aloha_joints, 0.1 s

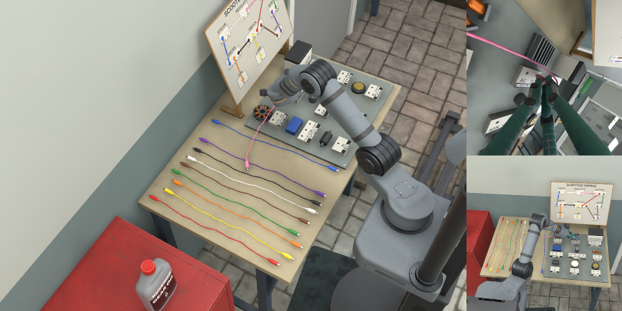R joints 29 -14 52 97 -100 47 154, 638 -392 57, 19 -72 -66, 93 -9 36, 9. Torso joints 771. Base. Camera 2 911 1653, 34 -46 -82, -85 -52 -6
[0.499, -0.237, 0.908, 1.696, -1.752, 0.825, 2.681, 0.07, 0.771, 0.000, 0.000, 0.000]

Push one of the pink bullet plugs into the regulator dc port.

[0.491, -0.225, 0.874, 1.699, -1.714, 0.824, 2.631, 0.07, 0.771, 0.000, 0.000, 0.000]
